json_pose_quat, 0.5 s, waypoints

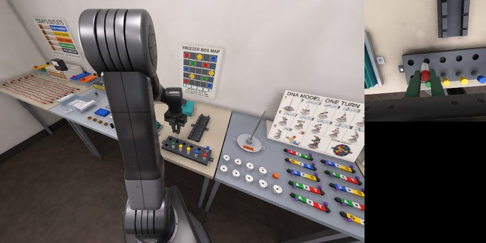R 388 -229 908, 0 0 -100, -76 -65 0, 17. Base. Camera -94 -37 1443, 67 -32 -67, -43 -90 0
{"arm": {"position": [0.388, -0.229, 0.908], "rotation": [0.000, -0.907, 0.421, -0.002], "gripper": 0.017}, "base": [0.000, 0.000, 0.000]}

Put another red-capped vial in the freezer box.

{"arm": {"position": [0.471, -0.180, 0.938], "rotation": [0.000, -0.907, 0.421, -0.001], "gripper": 0.014}}
